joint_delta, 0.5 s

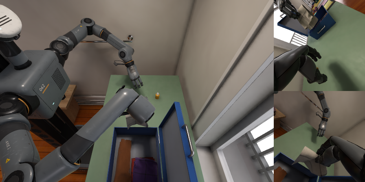R joints 74 65 -55 99 119 -72 -42, 564 -107 267, 0 2 -100, -1 100 2, 0, tips 16 37 124, 24 53 125, 6 54 125, -13 48 121. L joints 56 89 -72 106 -67 35 121, 530 223 131, 24 11 -96, -36 93 1, 60, tips 16 -9 124, 27 -85 125, 6 -85 124, -16 -85 121. Torso joints 620. Base. Camera 585 -450 825, -5 65 -76, 100 5 -2

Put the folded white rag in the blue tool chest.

R471522528439532457421500t503523491i499488495m500494497r500500500 L560419478368546561540501t500500500i500500500m500500500r500500500 T498 B500500500
